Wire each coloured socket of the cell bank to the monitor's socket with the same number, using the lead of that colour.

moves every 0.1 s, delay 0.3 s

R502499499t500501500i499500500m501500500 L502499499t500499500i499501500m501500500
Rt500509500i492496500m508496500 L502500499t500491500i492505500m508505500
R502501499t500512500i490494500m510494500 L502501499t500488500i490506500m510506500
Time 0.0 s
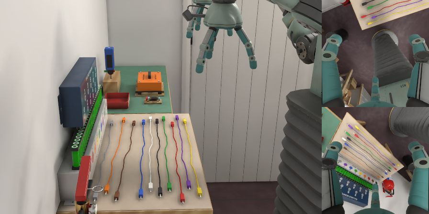C521 R535557578500600500525500403142t500418647i571541647m429541647e590507622 L536562493500600500475500597142t500582647i571459647m429459647e576520437

Rt500511500i491494500m509494500 L502502499t500489500i490505500m510506500
Rt500507499i491495499m509495499 Lt500492500i490505500m509505500
Rt500506500i491495500m509495500 Lt500494500i490505500m510506500
Rt500505500i491495500m509495500 Lt500495500i491506500m510505500
Rt500506500i490494500m510494500 Lt500495500i491506500m510505500
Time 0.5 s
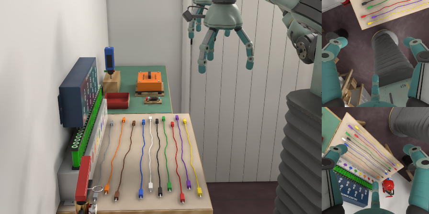C521 R535558578500600500525500403122t500431647i560534647m440534647e590508622 L536562493500600500475500597122t500569647i560465647m440466647e575520436

Rt500507500i490494500m510494500 Lt500493500i490506500m510506500
Rt500508500i490494500m510494500 Lt500492500i490506500m510506500
Rt500508500i490494500m510494500 Lt500491500i490506500m510506500
R502498499t500508500i490494500m510494500 L502498499t500492500i490506500m510506500
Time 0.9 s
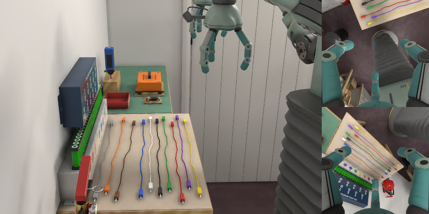C521 R535558578500600500525500403099t500439647i548528647m452528647e590508622 L536562493500600500475500597099t500562647i548472647m452472647e575520436

R503497498t500508500i490494500m510494500 L503497498t500492500i489506500m510506500
Rt500509500i489494500m511494500 Lt500491500i489506500m511506500
Rt500512500i489494500m511494500 Lt500489500i489506500m511506500
Rt500512500i489494500m511494500 Lt500488500i489506500m511507500
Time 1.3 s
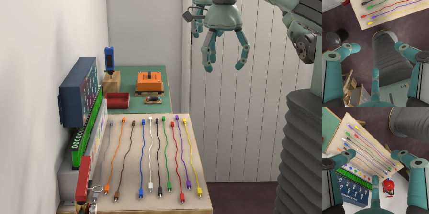C521 R535558578500600500525500403074t500449647i536521647m464521647e590507622 L536562493500600500475500597073t500551647i536480647m464479647e576520436

Rt500512500i491494500m509494500 Lt500487500i495503500m505503500
Rt500512500i495497500m505497500 Lt500487499i495503499m505503499
Rt500513500i496498500m504498500 Lt500487500i496502500m504502500
Rt500504499i493496498m507496498 Lt500496498i492504497m508504497
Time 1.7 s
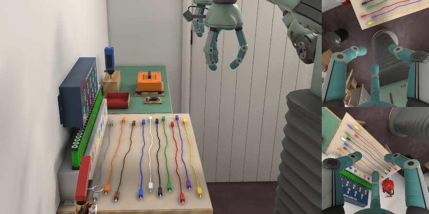C521 R536558577500600500525500403045t500463647i523514647m477514647e590507622 L537562492500600500475500597045t500537647i523487647m477487647e576520436

Rt500502500i499499500m501499500 Lt500498500i498501500m502501500 B501498498
Rt500506498i494496497m506496497 Lt500494498i493504497m507504497 B503490493
Rt500518493i481489489m519489489 Lt500480492i480512488m520512488 B506478485
Rt500502500i501501500m499501500 Lt500498501i502499501m498499501 B509465476
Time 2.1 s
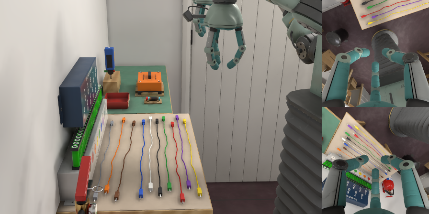C521 R536558577500600500525500403027t500474646i517510646m483510646e590507622 L537562493500600500475500597027t500525646i517490646m483490646e575520436

Rt500497502i508505503m492505503 B512455469
Rt500493504i511507505m489507505 B514448464
Lt500503501 B515444461
B514444461
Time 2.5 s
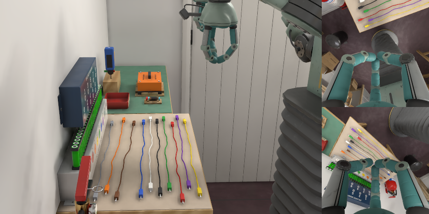C521 R535557590500600501520501402010t500483644i510505643m490505643e591508637 L531562505500600501480499598010t500516644i510494643m490494643e565520453

B513448464
B512455468
B510464474
B507475483
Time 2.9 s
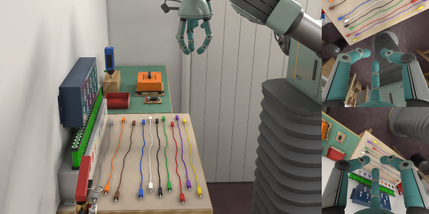C521 R532558626500600499509499400026t500478647i518510646m482510646e594507663 L519562542501600500491500600026t500521647i518490646m482490646e548520482

B503488492
hold
hold
hold
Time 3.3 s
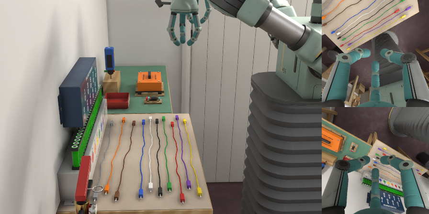C521 R533558645500600499503499400026t500478647i518510646m482510646e596507675 L515562562500600500497500600026t500521646i518490646m482490646e541520497

hold
hold
hold
hold
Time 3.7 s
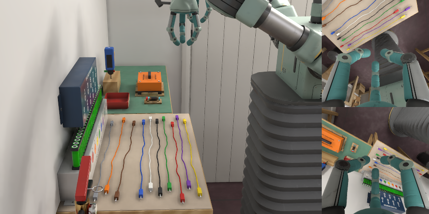C521 R534557643500600500503500400026t500478647i518510646m482510646e597507675 L516562560500600501497499600026t500521646i518490646m482490646e541520497

hold
hold
R502498497 L502499497
Le507489504
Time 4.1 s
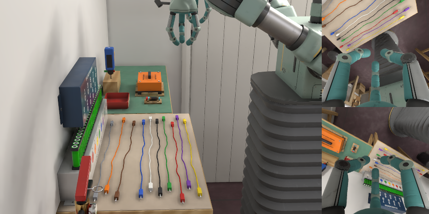C521 R533558645500600500503500400026t500478647i518510646m482510646e597507675 L515562562500600500497500600026t500521646i518490646m482490646e541520498

Le513480505
Le518472505
Le520472506
Le521472508
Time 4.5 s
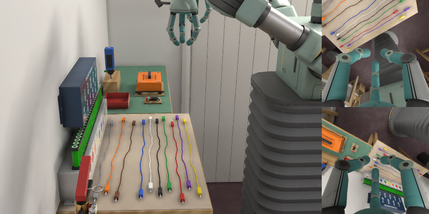C521 R533558644500600500503500400026t500478647i518510646m482510646e597507675 L515562561500600500497500600026t500521646i518490646m482490646e543517498

Le522473511
Le523474514
Le523475517
Le524477519
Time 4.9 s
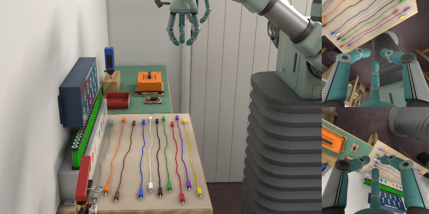C521 R533558645500600500503500400026t500478647i518510646m482510646e597507675 L515562562500600500497500600026t500521646i518490646m482490646e550507500

L501499498e523479519
L497502492500501503500e516486509
L491508484500502506500e508493495
L482516474501504509500
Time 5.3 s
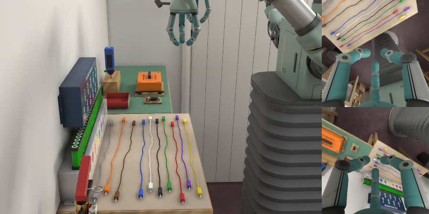C521 R533558645500600500503500400026t500478647i518510646m482510646e596507675 L515562562500600500497500600026t500521646i518490646m482490646e558499505

L474524467502504510500
L471533462503505510500
L472540460505505509500
L478546459508504507500
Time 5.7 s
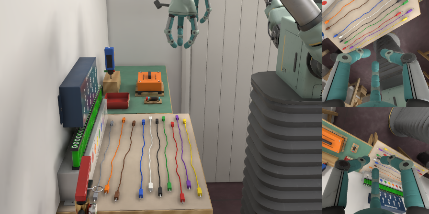C521 R534558645500600500503500400026t500478647i518510646m482510646e596507675 L511565557494600500500500600026t500521646i518490646m482490646e560497501

L485550459512502504500
L495552462516499501500e486533439
L503552467520497498500e488542433
L510545475522494497500e491547434
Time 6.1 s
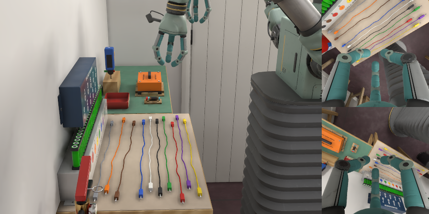C521 R533558645500600500503500400026t500478647i518510646m482510646e596507675 L502579544484599507505494600026t500521646i518490646m482490646e555504485

L513537483523492496500
L513527491522490496500
L513520496522489496500
L511513501521488497500
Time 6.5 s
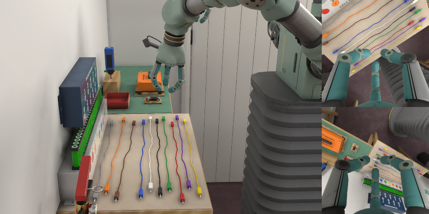C521 R533558644500600500503500400026t500478647i518510646m482510646e597508676 L502596535485595528501472596026t500521646i518490646m482490646e552518463

L509508503521487497500
L505503504521486497500
L502499505521485498500
L499495506520485498500
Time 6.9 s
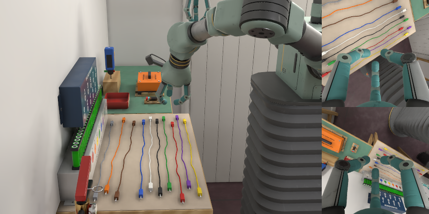C521 R533558644500600500503500400026t500478647i518510646m482510646e597508676 L506602534484586549488449585026t500521646i518490646m482490646e554528450

L497491508519485499500
L494488509519484499500e504498496
L491485509519483500500e503481508
L489482510518483500500e501461525
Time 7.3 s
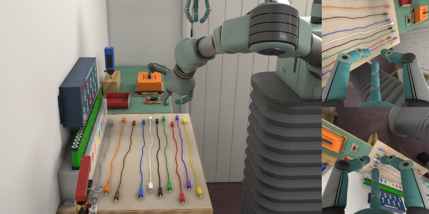C521 R533558644500600500503500400026t500478647i518510646m482510646e597508676 L505601537475572565472430566026t500521646i518490646m482490646e556533443

L488480509517484500500e501456534
L486479507516483500500e500466529
L484479504516482500500e499483517
L483481500516481499500e498495507
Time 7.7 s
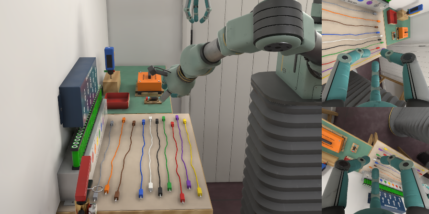C521 R533558644500600500503500400026t500478647i518510646m482510646e597508676 L502597540464559572462420546026t500521646i518490646m482490646e557523449

L482485495515480498500e497501503
L482488492515479497500e496503501
L483491489514479497500e496504501
L484494487513479496500e496504501
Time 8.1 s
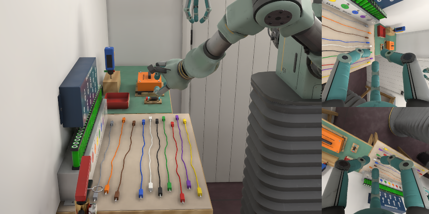C521 R533558645500600500503500400026t500478647i518510646m482510646e596508676 L496590542450546573454414523026t500521646i518490646m482490646e557519453

L485496485512478496500e496504502
L486499482511478495500e495504502
L488502480510478494500e495504503
L489506477509478494500e494506502
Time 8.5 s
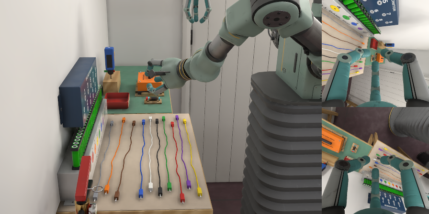C521 R533558644500600500503500400026t500478647i518510646m482510646e596508676 L489588538435537566448414497026t500521646i518490646m482490646e556519454

L490509476508477493500e494511498
L492512474507477493500e493517493
L494514473507477492500e493522490
L497517472506477492500e493524488
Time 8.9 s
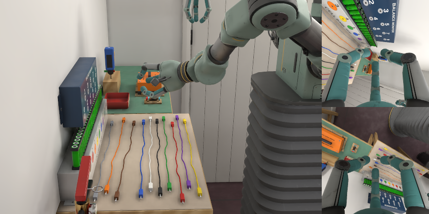C521 R533558644500600500503500400026t500478647i518510646m482510646e597508676 L484589531422535552447419474026t500521646i518490646m482490646e555521454

L500519471505477491500e493526489
L504521470503477491500e493528489
L506523470502477490500e493528490
L509524470501477490500e492529492
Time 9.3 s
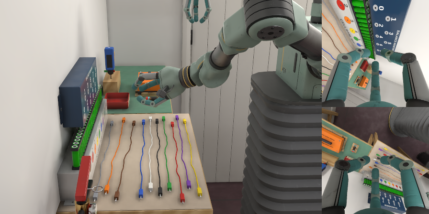C521 R533558644500600500503500400026t500478647i518510646m482510646e597508676 L482595521414540531450428452026t500521646i518490646m482490646e553528450

L512525471500477489500e492530493
L516526471499478489500e492529495
L520527472498478488500e492528496
L524527472497478488500e491520502
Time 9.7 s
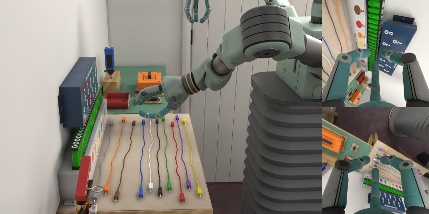C521 R533558644500600500503500400026t500478647i518510646m482510646e597508676 L483602511413548512455434440026t500521646i518490646m482490646e551538447

L527526474496478488500e489509510
L530525476495479487500
L533525477493480487500e487498519
L536523480492481486500e487502518
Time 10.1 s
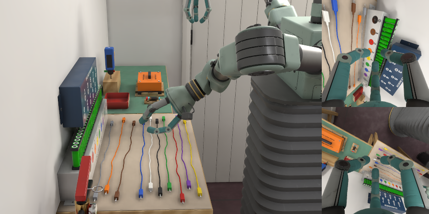C521 R533558644500600500503500400026t500478647i518510646m482510646e597508676 L491613500422561487464439430026t500521646i518490646m482490646e549545447

L539522482491482485500e486500521
L541519484491483484500
L543516487490483484500
L544512490489485484500
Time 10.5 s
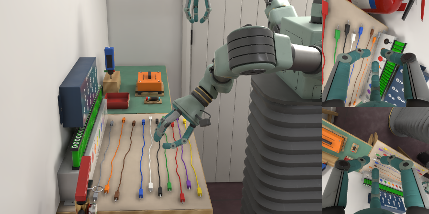C521 R533558645500600500503500400026t500478647i518510646m482510646e597508676 L501620494435569468469438428026t500521646i518490646m482490646e545545452

L544510493489487484500
L539506496490490486500
L532504498492492488500
L522502499494495492500
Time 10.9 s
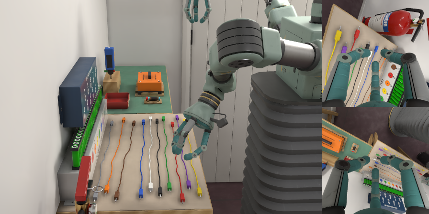C521 R533558644500600500503500400026t500478647i518510646m482510646e597507676 L515626489456575450471436429026t500521646i518490646m482490646e540540464

hold
hold
hold
hold
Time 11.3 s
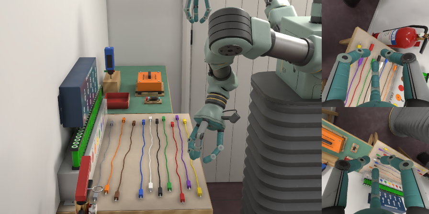C521 R533558645500600500503500400026t500478647i518510646m482510646e597507676 L526628489470574440468433433026t500521646i518490646m482490646e538538472

hold
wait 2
L501499500
hold
L501499500
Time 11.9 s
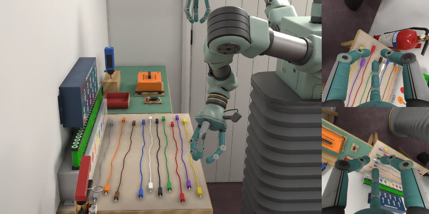C521 R533558645500600500503500400026t500478647i518510646m482510646e597507676 L526628489471574440468433433026t500521646i518490646m482490646e537538472

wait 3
R502499499499500500500
R502500499498499501500
R502502500497498501500e501503502
R502503500495497502500
R502505500493497502500e506505505
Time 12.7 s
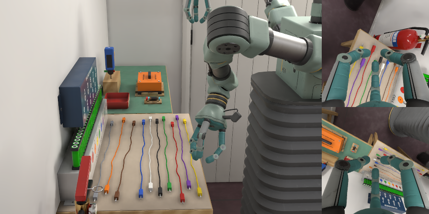C521 R533558645500600499503499400026t500478647i518510646m482510646e597508676 L526628489471574440468433433026t500521646i518490646m482490646e537538472

R502506500491496503500e508507508
R502508499489495504500e510508509
R501509498487494506500e511512512 L501499499
R501511497484494507500e513515514
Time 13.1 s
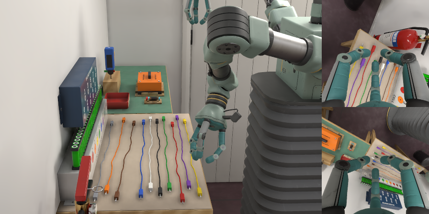C521 R534560645497600490507491401026t500478647i518510646m482510646e599510678 L526628489471574440468433433026t500521646i518490646m482490646e537538472

R500511496482493508500e514518516
R498511494480494510500e514521517
R497510492479494512500e514523517
R495510489477495513500e515526518
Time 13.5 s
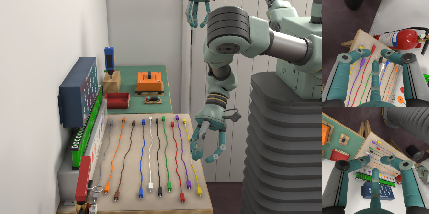C521 R533564644492596475514476404026t500478647i518510646m482510646e604515683 L526628489471574440468433433026t500521646i518490646m482490646e537538472

R492508487475496515500e514529518
R489506486473497516500e513533518
R486504486472499518500e511537518
R483502486472502519500e509540517
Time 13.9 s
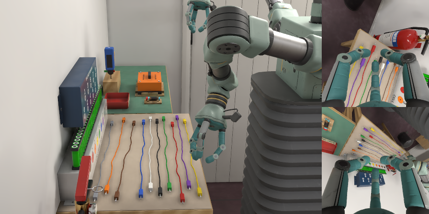C521 R531567640482585450525455414026t500478647i518510646m482510646e610523689 L526628489471574440468433433026t500521646i518490646m482490646e537538472

R480500486471505519500e507543517
R477499487471507519500e503544515
R474499489471510518500e500548514
R471501491471513516500e497550512
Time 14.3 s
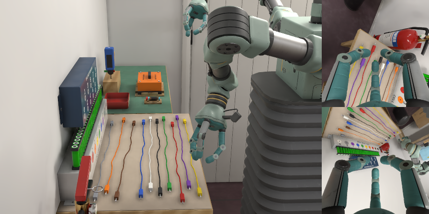C521 R525568635466559427536436432026t500478647i518510646m482510646e614536695 L526628489471574440468433433026t500521646i518490646m482490646e537538472

R468505492472515514500e492552510
R465510493474517510500
R463517492477519506500
R463525490480520501500
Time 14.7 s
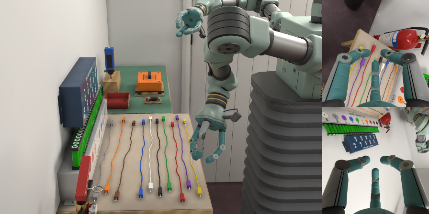C521 R515567632448525418542424450026t500478647i518510646m482510646e613551699 L526628489471574440468433433026t500521646i518490646m482490646e537538472

R464534486484520496500
R467544480488518492500e468545496
R471553472493516487500
R477562463498512483500
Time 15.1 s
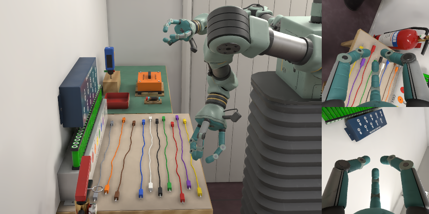C521 R500576629429503430534414463026t500478647i518510646m482510646e607567700 L526628489471574440468433433026t500521646i518490646m482490646e537538472

R485571453503509479500e455532486
R494573449509505478500e454526484
R501570450515502478500e452519481
R504562457520500479500e453513480
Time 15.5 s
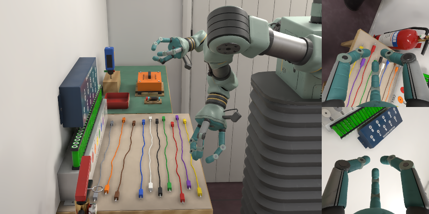C521 R492593619422512439515408463026t500478647i518510646m482510646e595579697 L526628489471574440468433433026t500521646i518490646m482490646e537538472

R505554464524498482500e453505479
R507547471527496484500e453500477
R510542477530494485500e454493477
R514538482532492486500e455489476
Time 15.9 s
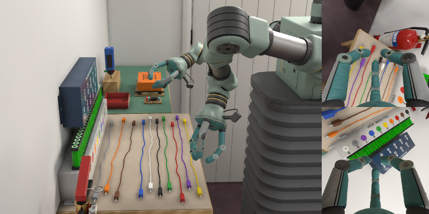C521 R492616604427541445493416446026t500478647i518510646m482510646e580585691 L526628489471574440468433433026t500521646i518490646m482490646e537538472

R517533488534490487500e456483475
R519528495535488489500e459481474
R519522502536487490500e462479474
R519518509537486491500e465477474
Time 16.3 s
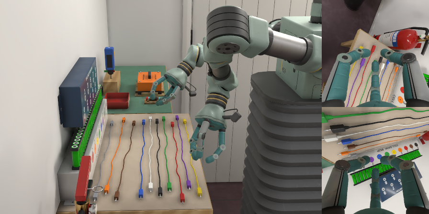C521 R496631598440569459487441420026t500478647i518510646m482510646e566582683 L526628489471574440468433433026t500521646i518490646m482490646e537538472

R519513515538485491500e467474474
R518509521538485491500e470471475
R516503525537485491500
R513498529536486492500
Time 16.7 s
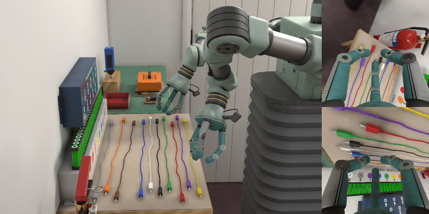C521 R503639602454588487499485401026t500478647i518510646m482510646e554575675 L526628489471574440468433433026t500521646i518490646m482490646e537538472

R511492530534487492500
R508488531532487493500
R506485530530488494500
R505483529528490494500e487473479
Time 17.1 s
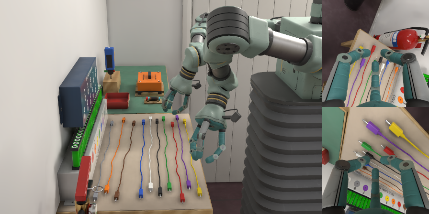C521 R508639612462591517516524404026t500478647i518510646m482510646e547566668 L526628489471574440468433433026t500521646i518490646m482490646e537538472

R506482526526491494500
R506482524524493494500
R506483522521495495500
R506484519517497496500
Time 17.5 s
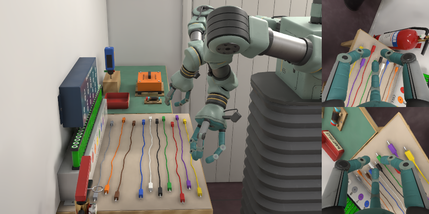C521 R509635621464586538528548417026t500478647i518510646m482510646e543557662 L526628489471574440468433433026t500521646i518490646m482490646e537538472

R505486515513498497500
R505489512510498498500
R504492508508499498500
R503495505
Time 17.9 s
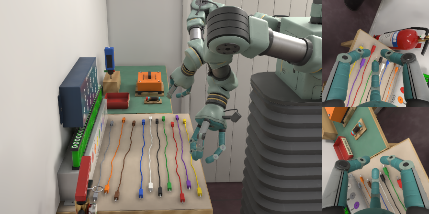C521 R510630629466578553535563430026t500478647i518510646m482510646e541550658 L526628489471574440468433433026t500521646i518490646m482490646e537538472

hold
hold
hold
hold
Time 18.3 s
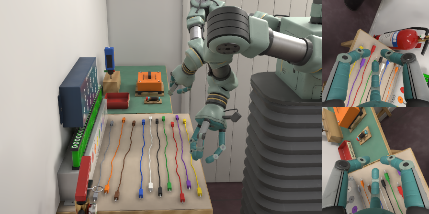C521 R511628631467575558537567435026t500478647i518510646m482510646e541548656 L526628489471574440468433433026t500521646i518490646m482490646e537538472

hold
R501499500
R501499501
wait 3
R502499499 L501500500
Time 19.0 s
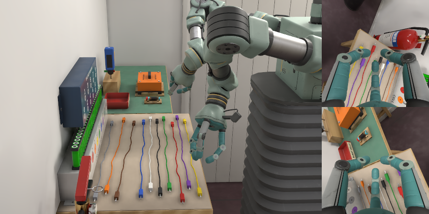C521 R511628632467574558537567435026t500478647i518510646m482510646e541548657 L526628489471574440468433433026t500521646i518490646m482490646e537538472

R503502495 L501503500500501500500
R505506489 L501507500500502500500e497513495
R509513481500501500500 L500514501500505500500e495524491
R512519473500502500500 L500520501501507500500e495534487
R515527464500503500500 L500527501500510500500e493539489
